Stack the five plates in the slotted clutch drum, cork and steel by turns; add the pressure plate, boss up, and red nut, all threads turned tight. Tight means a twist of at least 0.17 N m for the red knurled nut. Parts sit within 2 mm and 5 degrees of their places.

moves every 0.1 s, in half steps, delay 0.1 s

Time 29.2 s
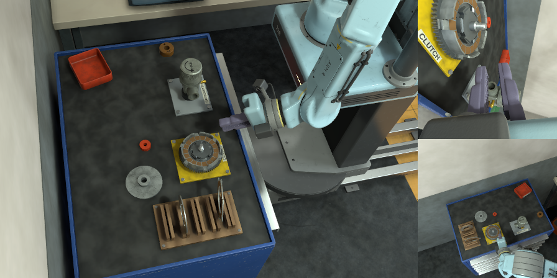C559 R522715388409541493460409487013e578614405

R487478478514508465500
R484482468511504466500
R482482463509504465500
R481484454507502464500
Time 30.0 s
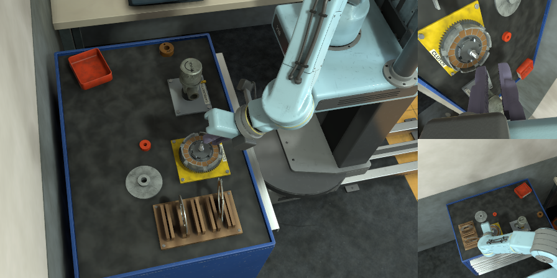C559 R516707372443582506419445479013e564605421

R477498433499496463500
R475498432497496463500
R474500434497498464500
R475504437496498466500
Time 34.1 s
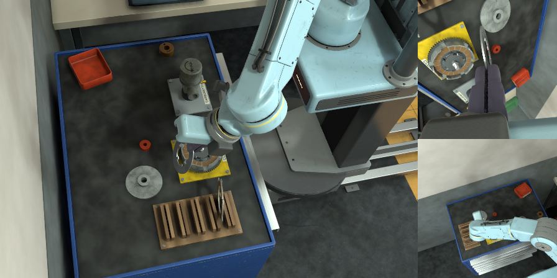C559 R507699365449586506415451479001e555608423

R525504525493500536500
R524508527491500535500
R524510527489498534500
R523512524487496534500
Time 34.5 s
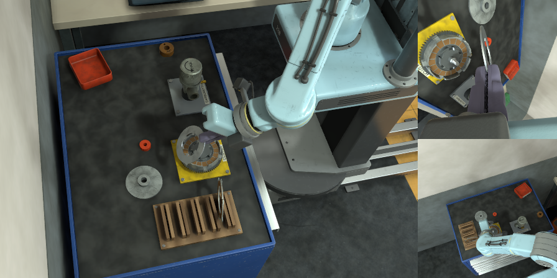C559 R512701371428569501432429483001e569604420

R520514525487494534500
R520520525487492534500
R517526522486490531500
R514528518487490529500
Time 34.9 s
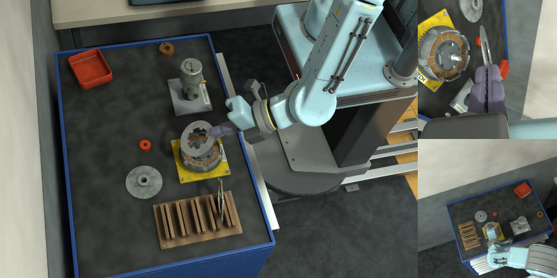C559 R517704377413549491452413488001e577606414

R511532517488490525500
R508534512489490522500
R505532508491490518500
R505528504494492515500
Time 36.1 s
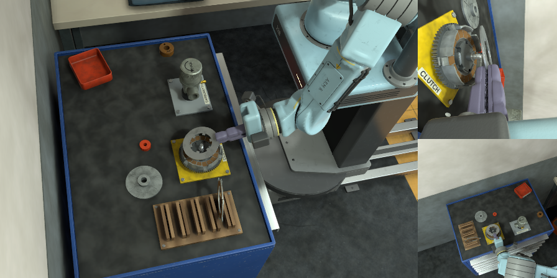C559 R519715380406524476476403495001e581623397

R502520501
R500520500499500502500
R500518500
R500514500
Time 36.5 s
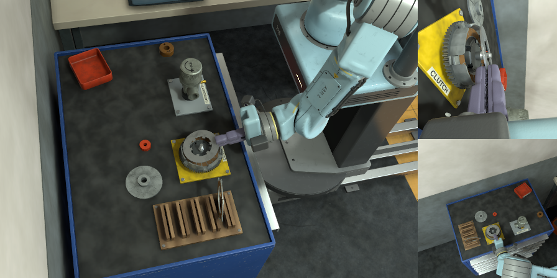C559 R519719380406523476477403495001e581627395

R500508500
R500504500
hold
hold
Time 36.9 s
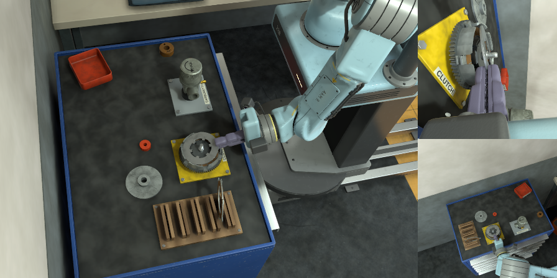C559 R519721380406523476477403495001e581629393

hold
R500500500500500500510
R500500500500500500507
hold
hold
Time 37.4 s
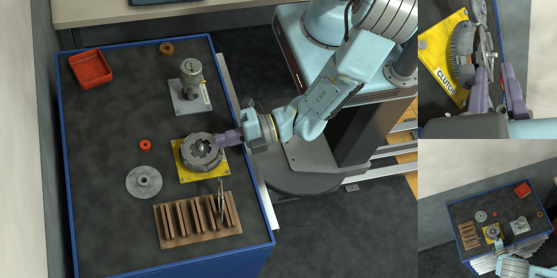C559 R519721380406523476477403495013e581629393

R504498501
R514496503
R519490505501502496500
R517484505502504488500
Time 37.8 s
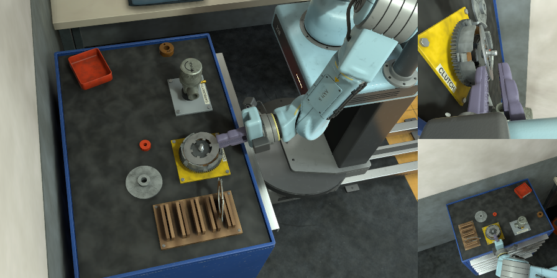C559 R521721381406524476477403495013e582629393

R511480504504508480500
R504478501506510472500
R498474499509510467500
R494472500510510463500
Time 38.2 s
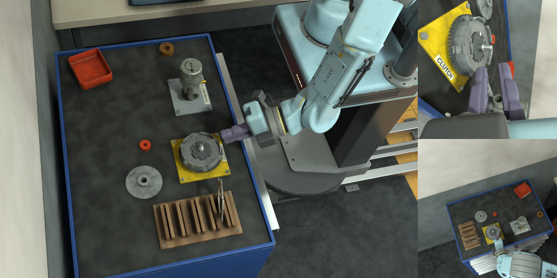C559 R523716381410540483461408493013e579618402

R494472493512510459500
R495474485510510457500
R498476478509508454500e462464560
R498480471509506456500e442478555
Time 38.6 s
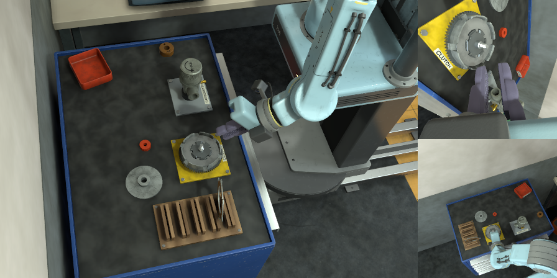C559 R522710379426567494434426490013e574605416

R496482466507506455500e436494544
R498486461507504454500e437506529
R500490455506502453500e442516516
R501494449503502454500
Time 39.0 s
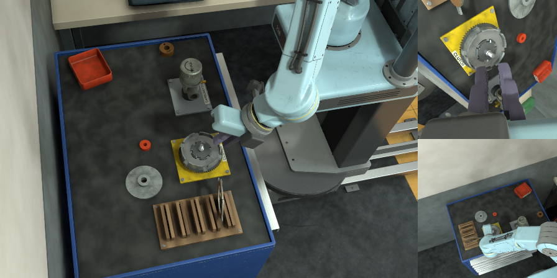C559 R522706371453588501412453490013e561603426

R503498449500502457500
R502502451500502457500
R501506458499502463500
R501508464499502470500
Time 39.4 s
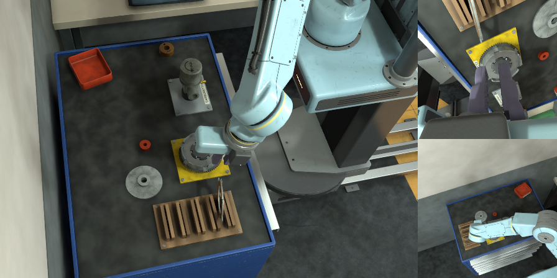C559 R522706360483599501402483491013e548610426

R502510473499502476500
R502510479498502484500
R501508487499502491500
hold
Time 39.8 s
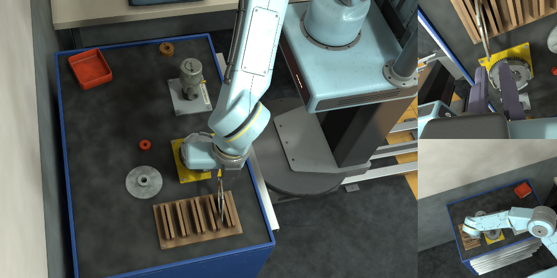C559 R523708354499600500400499493013e540617424

hold
R500500500
hold
R500506500498498499500
R500516500
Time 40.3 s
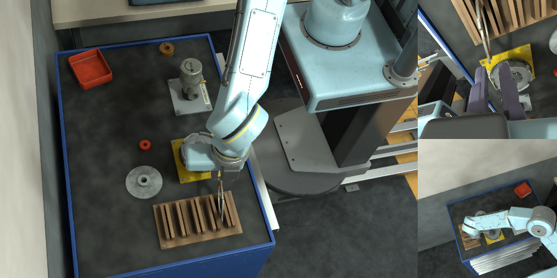C559 R523708354500600501400500493013e539618424

R499522502
R497518501
R496510500
hold
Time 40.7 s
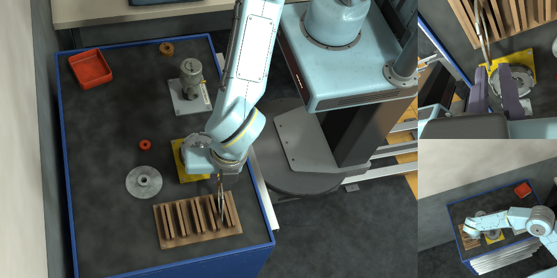C559 R522712354500600500400500492013e538620423

hold
hold
R500500500500500500487
hold
hold
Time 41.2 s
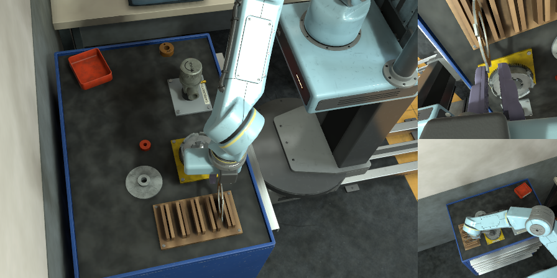C559 R522712354500600500400500492010e538620423

hold
R500490500
R501472503
R502452518500498506500
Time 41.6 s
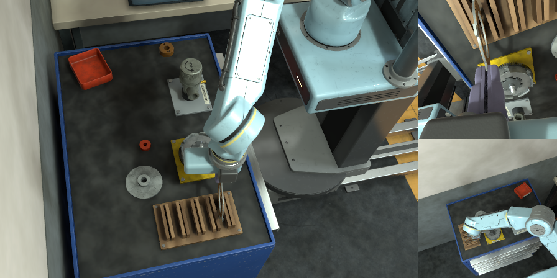C559 R522711354500600500400500492001e538620423

R501438541499498514500
R501444563496498520500
R501462575496496526500
R500484571496496533500
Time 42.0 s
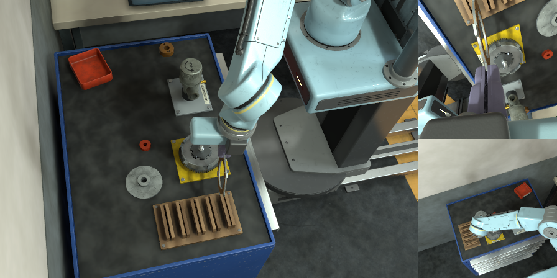C559 R522699364488599498401488491001e545608431

R500494556497496535500
R502498539497496535500
R499500530495496535500
R499502525494496536500
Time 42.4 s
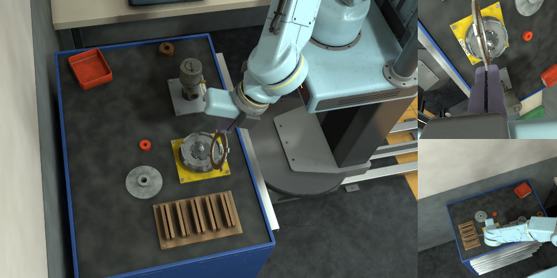C559 R522698376463593494408462488001e558598437

R500506522496496537500
R500508517497496535500
R499508514495498535500
R497508514495498535500
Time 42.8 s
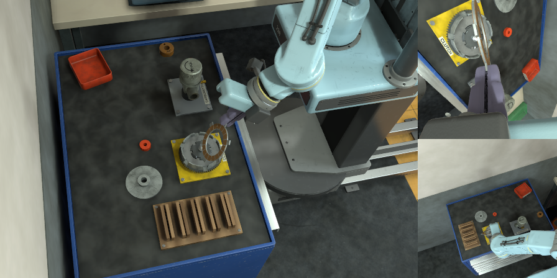C559 R522699381440579489422439487001e569595434

R496510511494496536500
R496512511494496536500
R496512511494496536500
R496516509495496535500
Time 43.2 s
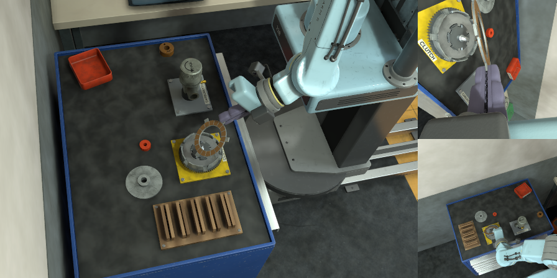C559 R521702383421560485442420489001e573598427

R495520509495496535500
R495524509494496536500
R495528509494496536500
R495532509496496533500
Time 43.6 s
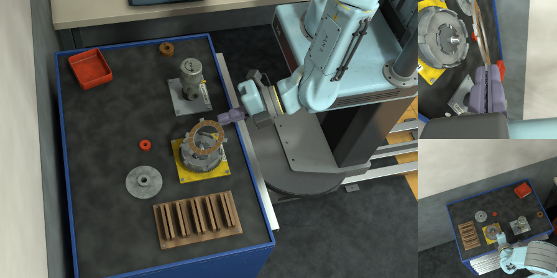C559 R520706386409536480465407491001e575607414

R495534507497496529500
R498534506496496526500
R499532504496498522500
R499528502498500516500
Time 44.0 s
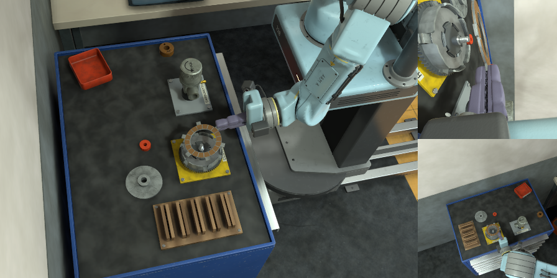C559 R519713387404515476486401493001e577623398

R499522502500500511500
R499514502500500506500
hold
hold
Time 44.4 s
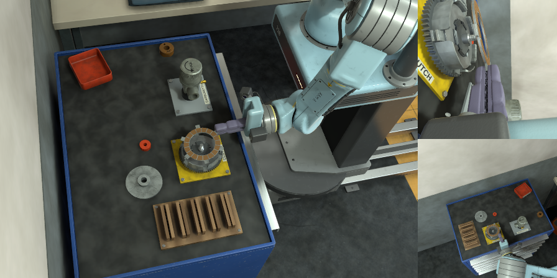C559 R519717387403508476494400494001e579633391

R500500500
hold
R500506500499500502500
R500512500498500506500
R500518500498500506500
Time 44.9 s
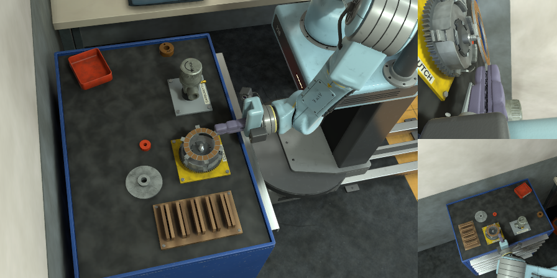C559 R519718387403507476494400494001e579634391

R502520501
R501518503
R500514500
hold
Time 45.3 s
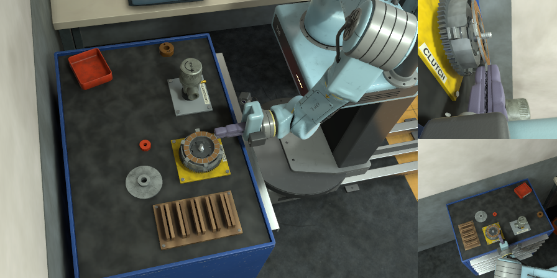C559 R519722387403505476496400495001e580640388

R500504500
hold
hold
hold
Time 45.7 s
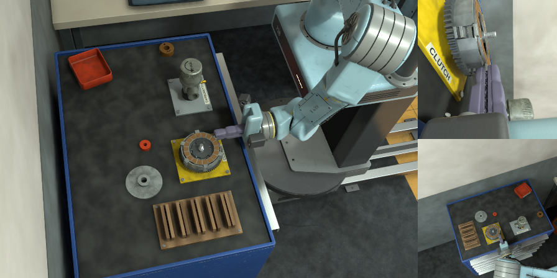C559 R519723387403504476497400495001e580641387

R500500500500500500533
hold
hold
hold
hold
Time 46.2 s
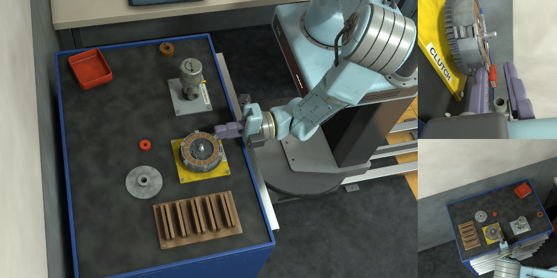C559 R519723387403504476497400495026e580641387

hold
R506500502
R516498504
R519494505502502494500
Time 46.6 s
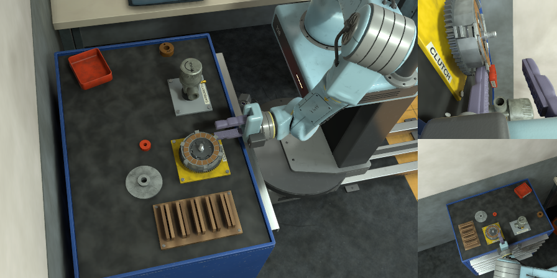C559 R519723387403504476497400495039e580641387

R517492505502504488500
R509488504505508483500
R504486500507510477500
R500484500509510471500
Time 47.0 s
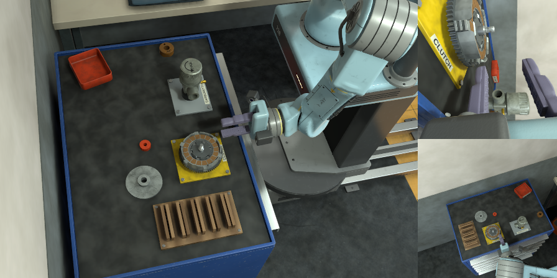C559 R523721388403513479488401494039e579634391

R496484499512512468500
R494482498513512466500
R493482497511510466500
R488484493511508466500
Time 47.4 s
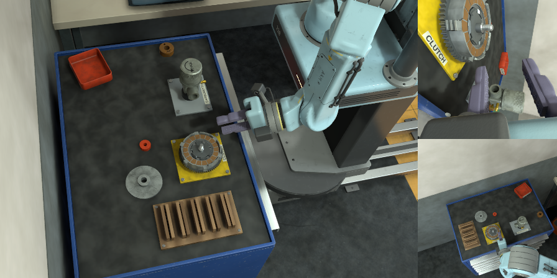C559 R522718388407536490465407487039e572619403

R483486489514508465500
R475488486514506465500
R470490482512504464500
R467494479510502463500
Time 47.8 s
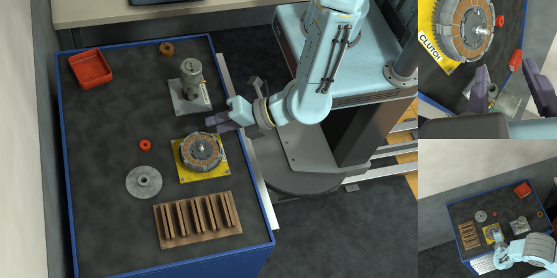C559 R518715386420560500442421482039e566608415

R463494475508500462500
R457496473506498464500
R456498470504496463500
R453500467502496462500
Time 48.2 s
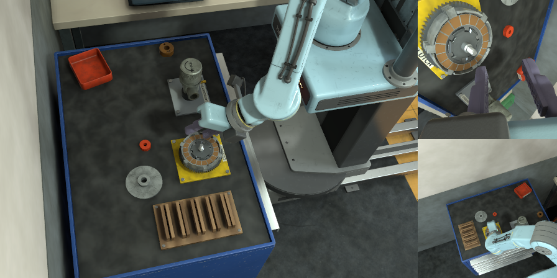C559 R510713380439579505422441477039e557607423

R453502467502496462500
R451508466500496461500
R452516468497496463500
R452524468497496464500
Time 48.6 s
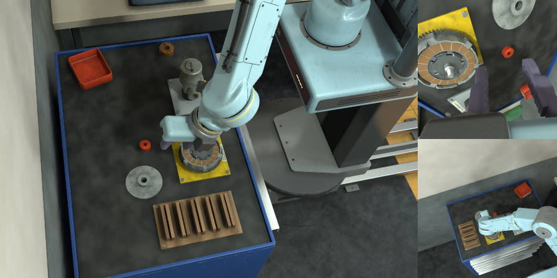C559 R500714372464593504409467474039e541613428

R452532468497496464500
R458540471497498469500
R464548475497498475500
R475544482496500483500
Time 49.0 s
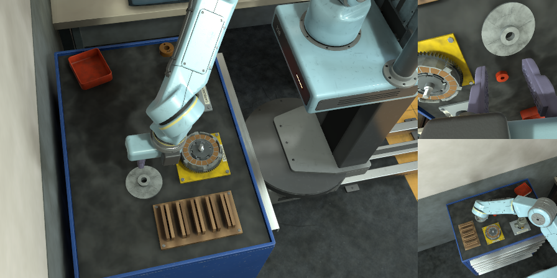C559 R490720366490599502404491473039e525629429

R485534490498500489500
R491520495
hold
R500502500
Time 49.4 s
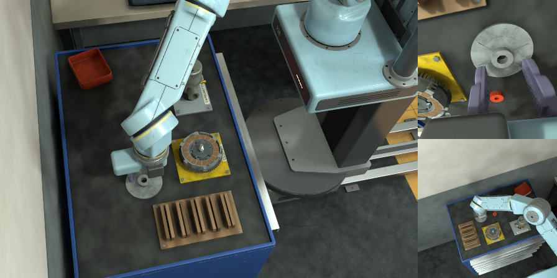C559 R486728363500600500404500472039e519640427

R500500500498500499500
R500500500
hold
R501504498
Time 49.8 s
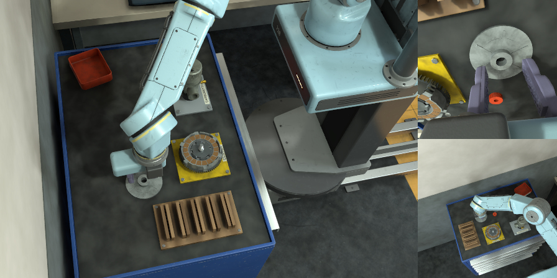C559 R486728363500600500404500472039e519640427

R499512497502500501500
R497516497
R497516497
R496514499e490514503
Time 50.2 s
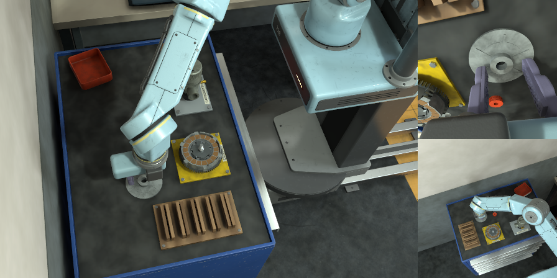C559 R486730362500600500404500472039e519642426

R496510500e492510503
R497504501
hold
hold
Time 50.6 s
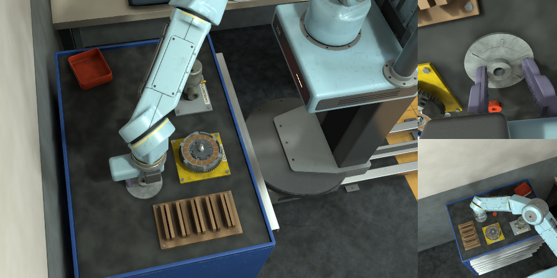C559 R485732362500600500404500472039e518644426

hold
R500500500500502500461
hold
hold
hold
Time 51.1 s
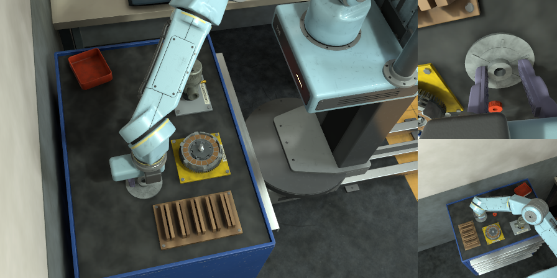C559 R485732362500600500404500473029e518644426

hold
hold
R500492500
R500476500500498500500
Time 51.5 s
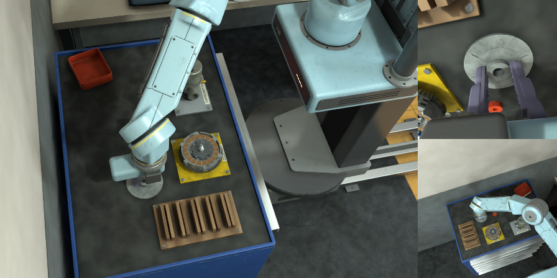C559 R485732362500600500404500473025e518644426

R505452504
R514432508500496500500
R530428518500492500500
R547436529500486500500
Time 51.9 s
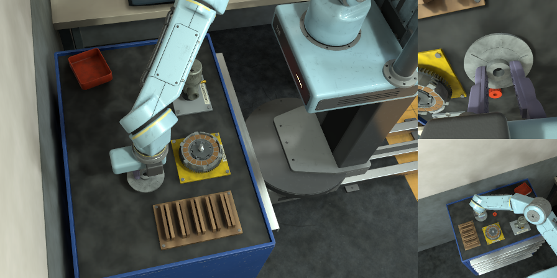C559 R486723363500600500404500471025e520637429

R563454537500482500500
R571478543501482498500
R569496542501484498500
R562502539500486500500
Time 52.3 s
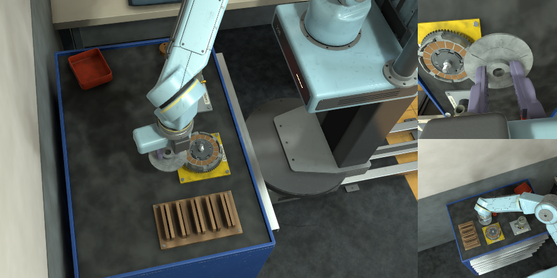C559 R499713371500600500408500460025e526622437

R554506532500488500500e512474524
R544508526501490498500
R530510518501492498500
R522508511
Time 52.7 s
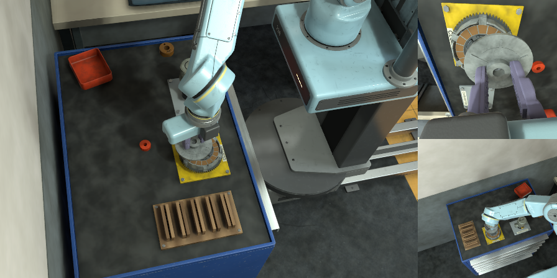C559 R511714378500600500413500452025e529616442

R512506507
R505504504
hold
hold
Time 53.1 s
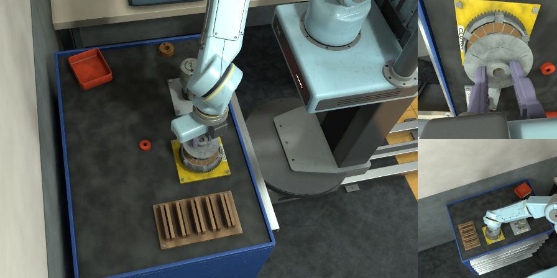C559 R514716380500600500413500450025e529615443

hold
R500510500500498500500
R503518499
R503522499
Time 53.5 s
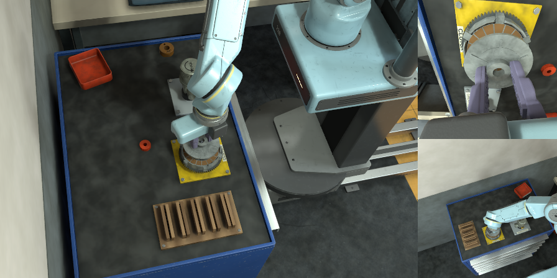C559 R514717380500600500414500449025e529615442

R500520500
R500518500
R500514500498500499500
R500510500
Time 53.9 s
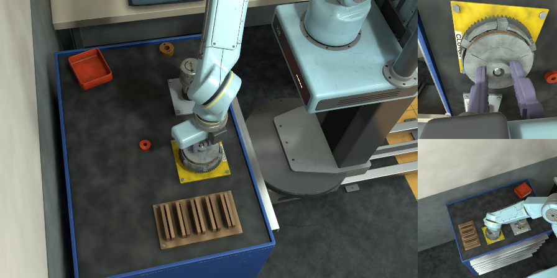C559 R515722380500600500414500449025e528617441

R500508500
R500504500
hold
hold
hold
